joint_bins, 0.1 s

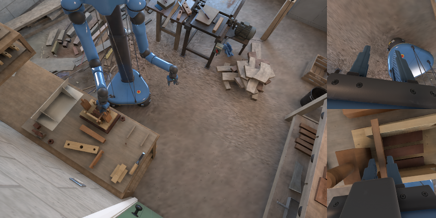R joints -18 29 78 -16 -93 47, 648 -98 978, 31 -20 -93, -53 -85 0, 24. L joints 50 2 98 0 -101 144, 320 501 866, 1 0 -100, 24 -97 0, 45. Torso joints 762. Base. Camera 1256 297 2443, -39 7 -92, 5 100 5

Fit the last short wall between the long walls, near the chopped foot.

127 129 137 125 121 125 64 128 128 128 128 128 128 123 128 128 128 128
